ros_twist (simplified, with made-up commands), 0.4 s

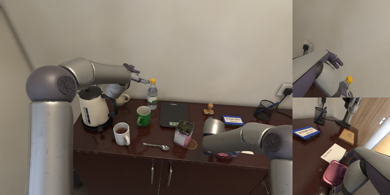R 624 -171 19, 18 5 -98, 25 -97 0, 48, tips 17 3 138, 27 99 139, 6 36 96, -11 30 86. L 721 307 284, 73 -51 -46, -57 -82 0, 80, tips 17 -3 137, 27 -100 138, 5 -100 138, -16 -100 134. Camera 51 30 726, 73 28 -62, 35 -94 0

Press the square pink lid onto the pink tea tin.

right_twist: {linear: {x: 0.000, y: 0.000, z: 0.000}, angular: {x: 0.00, y: 0.00, z: 0.00}}
right_gripper: {position: 0.031}
right_thumb: {thumb_x: 0.000, thumb_y: 0.028, thumb_z: -0.001}
right_index: {index_x: -0.003, index_y: -0.028, index_z: -0.001}
right_middle: {middle_x: 0.000, middle_y: 0.000, middle_z: -0.001}
right_ring: {ring_x: 0.000, ring_y: -0.001, ring_z: -0.003}
left_twist: {linear: {x: 0.000, y: 0.000, z: 0.000}, angular: {x: 0.00, y: 0.00, z: 0.00}}
left_gripper: {position: 0.081}
left_thumb: {thumb_x: 0.000, thumb_y: 0.000, thumb_z: 0.000}
left_index: {index_x: 0.000, index_y: 0.000, index_z: 0.000}
left_middle: {middle_x: 0.000, middle_y: 0.000, middle_z: 0.000}
left_ring: {ring_x: 0.000, ring_y: 0.000, ring_z: 0.000}
